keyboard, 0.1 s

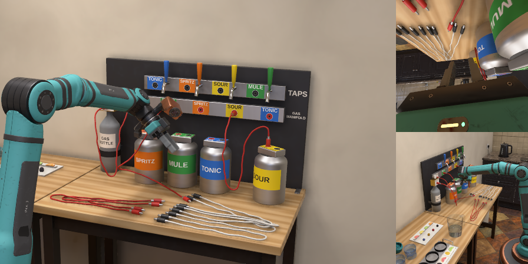R -75 528 1854, 66 72 -23, 25 8 96, 30. Camera 1493, 1 24 97, 100 -3 0

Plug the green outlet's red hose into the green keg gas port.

> d4 f10 s5 i1 e4 j1
